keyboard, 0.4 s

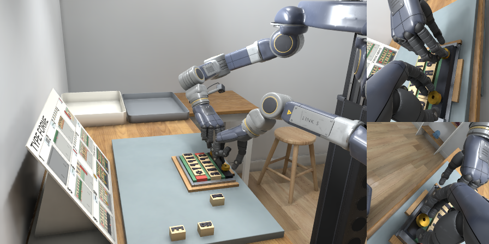R 108 443 977, 3 100 -6, 49 -7 -87, 27, tips 15 26 124, 24 68 125, 6 68 125, -10 40 66, -21 40 59. L 141 445 867, -9 100 -2, 80 6 -60, 28, tips 16 -25 125, 23 -68 125, 6 -68 125, -10 -40 66, -21 -39 60. Base. Camera 518, 1 35 94, 100 -3 0

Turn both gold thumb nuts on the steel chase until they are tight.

R> d1 f3 s7 i2 q46 j2 L> a3 f2 w6 i3 q44
